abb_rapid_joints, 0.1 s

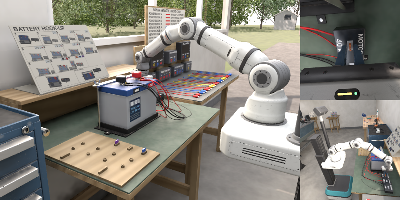R joints 16 61 60 0 58 -107, 737 -193 71, 0 0 -100, 100 1 0, 16. Torso joints 467. Base. Camera -48 1008 487, 50 -82 -30, -85 -52 1
MoveAbsJ [16.0,61.3,60.3,0.3,58.4,-106.8], vmax, fine, tool0;
g_MoveTo 16.0;
Set_torso [467.2];
Set_base [0.0,0.0,0.0];

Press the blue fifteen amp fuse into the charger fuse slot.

MoveAbsJ [16.3,57.6,59.6,0.3,62.8,-107.1], vmax, fine, tool0;
Set_base [0.1,0.0,0.0];
